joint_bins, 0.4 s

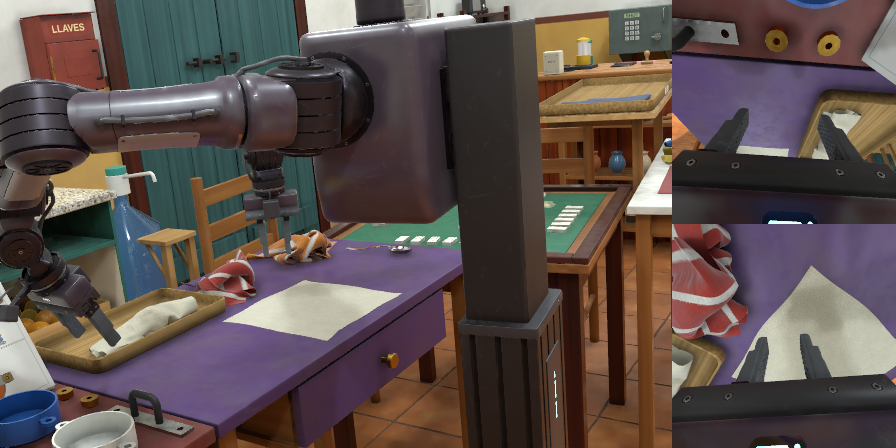R joints 107 53 -125 103 -67 5 17, 467 -282 902, 0 0 -100, -85 -52 0, 36. L joints 98 50 -119 87 -52 30 34, 518 206 906, -6 -46 -88, 99 -15 1, 80. Torso joints 749. Base. Camera -419 1076 1341, 46 -85 -24, -89 -45 -11

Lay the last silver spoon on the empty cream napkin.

132 169 125 125 120 123 44 83 129 128 128 128 127 128 128 184 127 128 128 128
